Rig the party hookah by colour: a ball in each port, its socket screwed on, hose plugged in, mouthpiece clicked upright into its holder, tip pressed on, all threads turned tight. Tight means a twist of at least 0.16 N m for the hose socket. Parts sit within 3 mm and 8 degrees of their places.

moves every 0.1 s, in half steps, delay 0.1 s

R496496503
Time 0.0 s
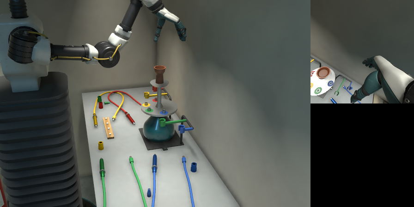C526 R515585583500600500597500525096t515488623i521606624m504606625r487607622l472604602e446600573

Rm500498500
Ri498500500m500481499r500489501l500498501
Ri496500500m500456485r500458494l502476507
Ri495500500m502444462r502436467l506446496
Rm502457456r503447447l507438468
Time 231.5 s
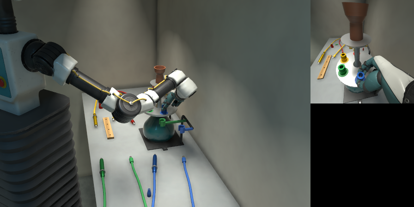C526 R512674594448584515528501596019t515530624i525563626m507564626r490540565l479539559e470635512

R495498493500568500500r500500497l501501497
R495498493500562500500r500500497l501500497
R494498495500558500500
R494498495500556500500r500500497l500500498
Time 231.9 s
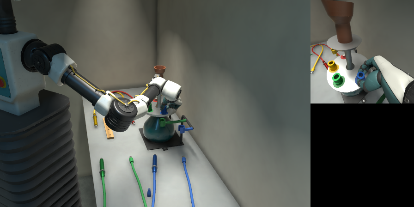C526 R512674594460584537568500573017t515531624i524563625m506564626r490540562l479540555e467630492

R491498495500556500500
R491498495500560500500r500501497l500501498
R491498495500564500500
R491496495500568500500
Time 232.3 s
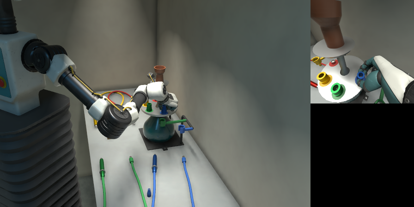C526 R512674594478584549592500540017t515531624i524563625m506564626r490540559l479540553e461635488

R490496497500574500500m499485494r500501499l500501499
R490498497500582500500
R490498497500588500500
R489498499500590500500r500501499l500501499
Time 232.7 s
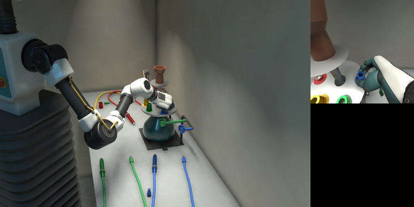C526 R512674594506584554599500489017t515531624i524563625m506564626r490541557l478541552e444657503

R488498501500584500500
R490496502499574502500
R491496500497550501500i499490497r499502499
hold
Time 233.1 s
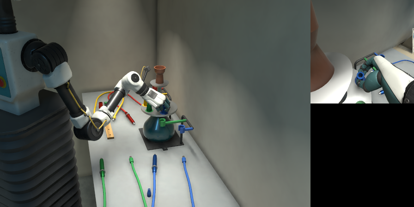C526 R511674594535584542576500435017t516530624i524562625m506563626r490542556l478542551e429667532

hold
R496496495502496501500t501519494i498491497m500488495
R496496495500490500500t500509498i499496499m500495498
R497496496500480500500t500499500i500501500m500501500
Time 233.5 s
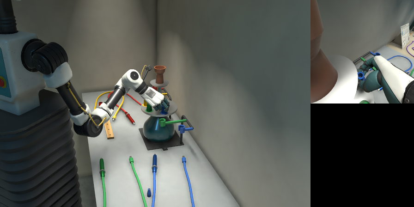C526 R511674594539584538570500429017t516530624i525562625m506563626r490543556l478542551e428667536

R500496496500466500500t499498500i500503500m499503500
R503496495500440500500t499496500i500504500m500505500
R507496495500418500500i500504500m500505500
R506496497500410500500
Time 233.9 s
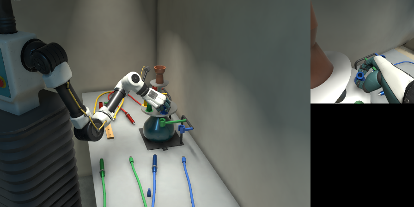C526 R511674593528584547586500449023t516527625i525565625m506565626r490543556l478542551e432666524

R505496498500410500500r500500503l500498503
R504496502500412500500t499500500i499501500r500498506l500499503
R503494504502422501500i499500500r501496505l501498506
R502494505501434503500r500498505l501500504
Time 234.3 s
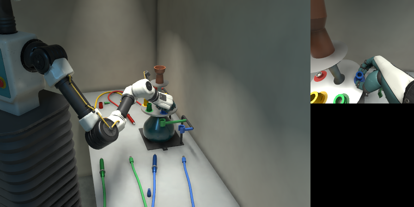C526 R512674593495584554600500510028t516525625i524568626m506568626r490543558l478541553e452649494

R503494506500442500500r500501503l500500503
R504496505500442500500r500501503l500500502
R505496503500442500500r500500502
R505496503500444500500
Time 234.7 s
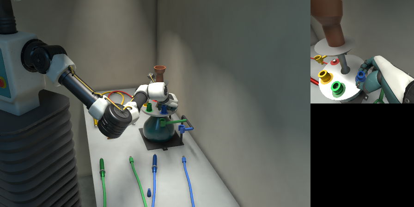C526 R512674593471584546585501553028t515525625i524568626m506568626r490541563l478540557e464631487

R504496505500446500500r500499501l501500501
R501494507500444500500
R498494508500438500500l500499501
R498496508501432498500r500500501l500499501
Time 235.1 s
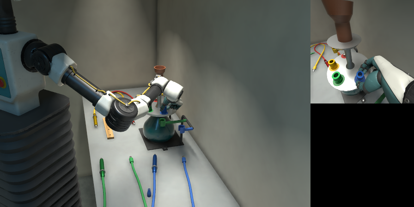C526 R513674593455584530558501582028t515525625i524568626m506568626r490540565l479540558e468631497

R498498508503428499500
R498498508500432500500
R496496507498442499500
R495496504498448499500
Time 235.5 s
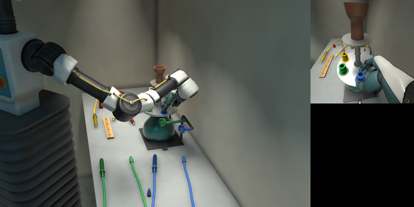C526 R513674594446584507512500599028t515525625i524568626m506568626r490540566l479539559e471635522

R493496501500460500500
R493494501500478500500
hold
hold
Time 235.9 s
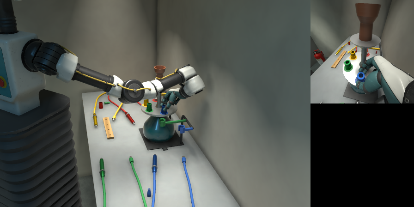C526 R512674595446584492484499599028t515525625i524568626m506568626r490540566l479539559e473628541

hold
hold
R496496498500504500500t500506500i500494500m500494500
R495496497500510500500
